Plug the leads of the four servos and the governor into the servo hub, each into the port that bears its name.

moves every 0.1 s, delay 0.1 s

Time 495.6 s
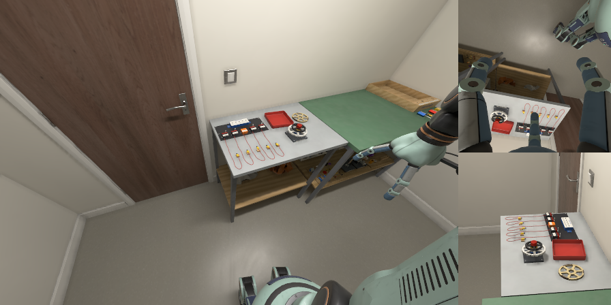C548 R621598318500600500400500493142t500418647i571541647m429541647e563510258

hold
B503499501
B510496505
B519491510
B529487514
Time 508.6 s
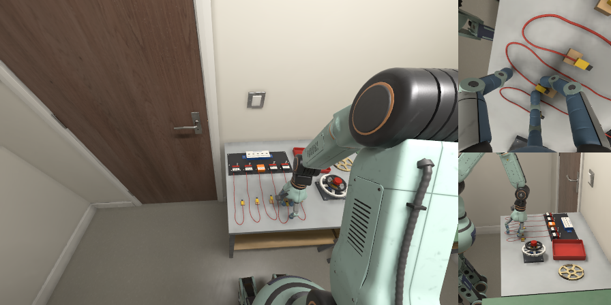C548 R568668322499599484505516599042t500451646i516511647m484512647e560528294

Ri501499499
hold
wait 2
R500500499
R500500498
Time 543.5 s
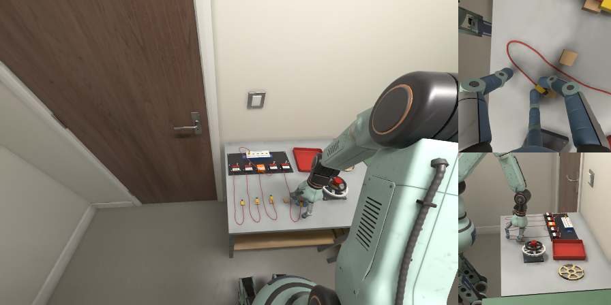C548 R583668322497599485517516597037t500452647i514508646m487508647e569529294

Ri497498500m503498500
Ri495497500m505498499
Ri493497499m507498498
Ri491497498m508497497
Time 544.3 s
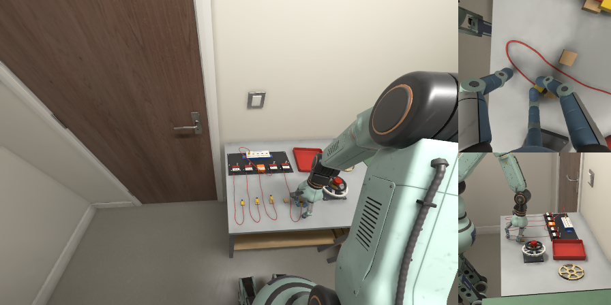C548 R583668322497599485517516597032t500452647i511504648m489505647e569529294

hold
hold
R500499499499500500500
R500499499497499500500
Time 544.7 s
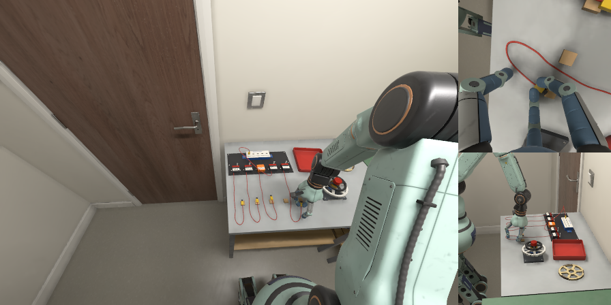C548 R583668322497599485517516597033t500452647i511506647m490505646e569529294

R501499500494495501500
R502499502490491501500
R503500502487489501500
R502500500485489501500
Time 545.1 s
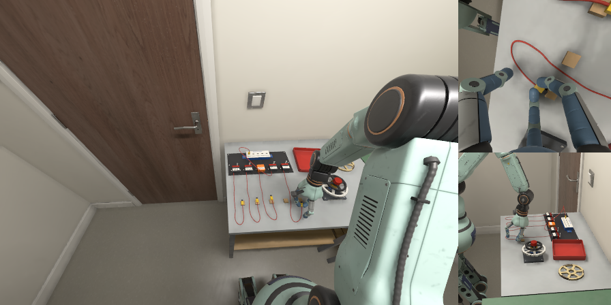C548 R584667322498597475510525596033t500452647i511506647m490505646e569531296

R502500501484491500500
R501500503484492500500
R500500503486495500500
R500500504489499499500
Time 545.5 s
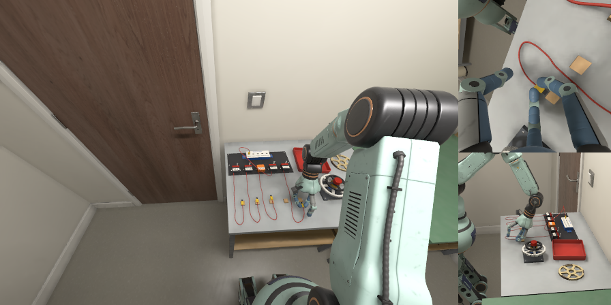C548 R585667322502588453496547588033t500452647i511506647m490505646e568539304

R500500504494500499500
R500500503
R500498502503500500500
R500497502508500501500
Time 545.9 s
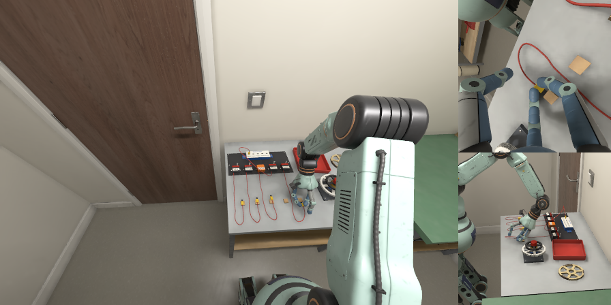C548 R585666323504583444495556583033t500452647i511506647m490505646e568544308

R500497501512500501500
R500498501515500501500i503498500m495504504
R500498501517500501500i504497501m492507506
R500499501517500501500i506496501m491509506
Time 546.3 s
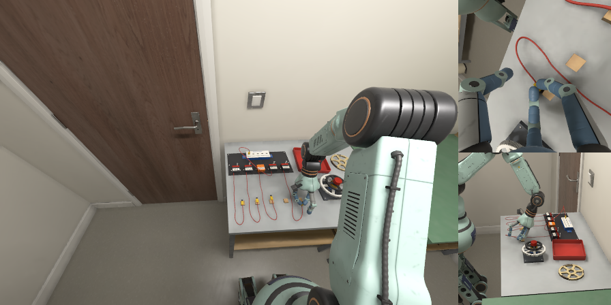C548 R585666324502591459494541591029t500452647i509507646m492503645e568537303

R499500501517500501500i502499500m496504502
R500500501517500501500i499501500m502498498
R500500499514501501500i497502500m504496497
Rm508494495
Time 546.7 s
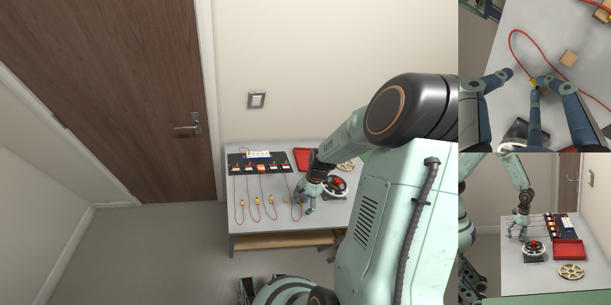C548 R584666326501599484494516598037t500452647i512504647m485509649e568529294

Rm505496497
Rm502499499
Rm499501501
hold
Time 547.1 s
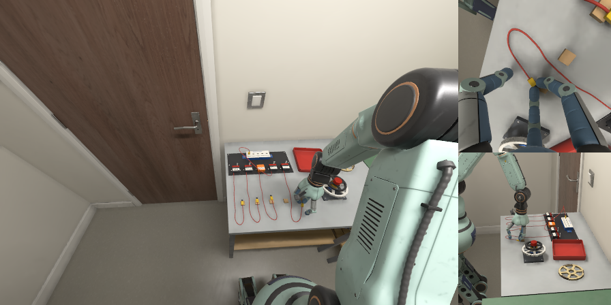C548 R584666325500599490494510599030t500452647i510505647m492504645e568527292

hold
hold
hold
hold
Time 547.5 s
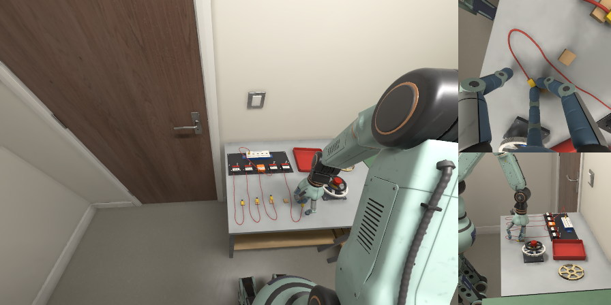C548 R584666326500599490494510599031t500452647i510505647m490505646e568527292

hold
hold
R500499500
R500496500502503500500
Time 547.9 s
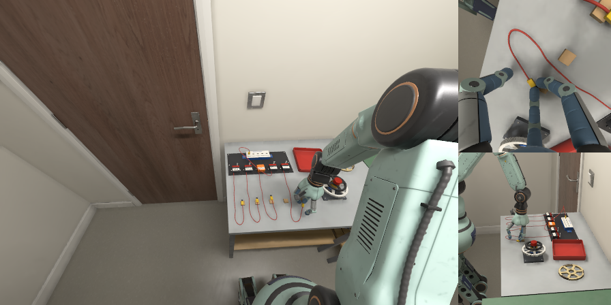C548 R584666326500599490494510599031t500452647i510505647m490505646e568527292

R500492499504507500500
R500493499503512499500
R500495500501516499500
R500497500500518500500
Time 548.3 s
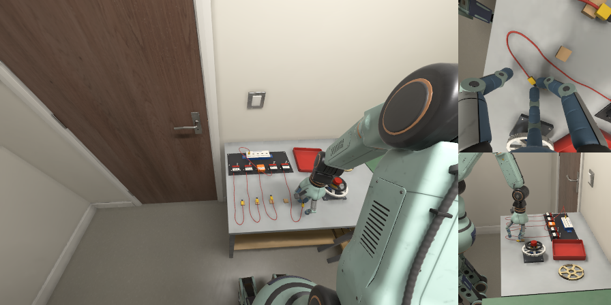C548 R584663326500600493505507600031t500452647i510505647m490505646e567525289

R500497500501518500500
R500497500501517499500
R500497499501517499500
R500497499501518499500
